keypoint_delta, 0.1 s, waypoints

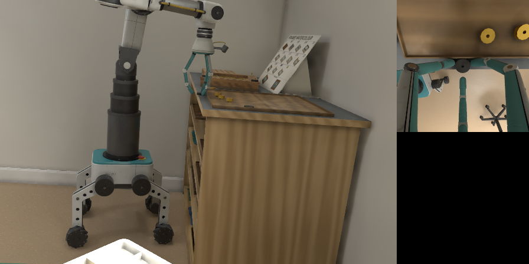R 22 205 1511, 0 100 0, -46 0 -89, 40, tips 0 -26 199, 22 13 199, -23 13 199. Base. Camera 1016, 2 23 97, 100 -8 0

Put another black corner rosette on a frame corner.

R503500501484501464520501535t500523493i473484490m527484490 B500501500
